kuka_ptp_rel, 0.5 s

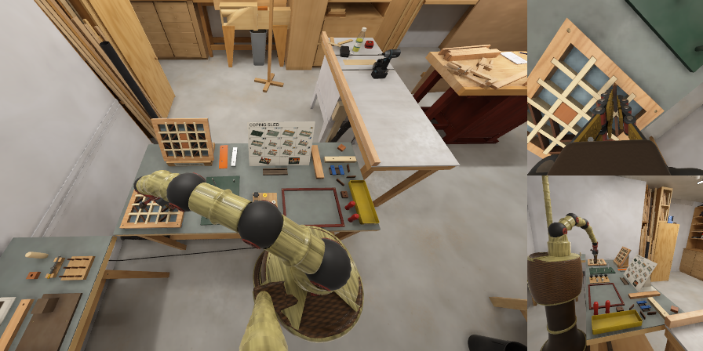R joints -53 62 21 47 0 48 109, 499 621 914, 1 1 -100, -83 -56 -1, 7. Torso joints 416. Base. Camera 44 187 1890, 48 -11 -87, -22 -98 1

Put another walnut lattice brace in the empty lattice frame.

PTP_REL {A1 -0.01, A2 1.52, A3 -0.01, A4 -0.81, A5 0.01, A6 -0.70, A7 0.01}
GRIP(0.2)
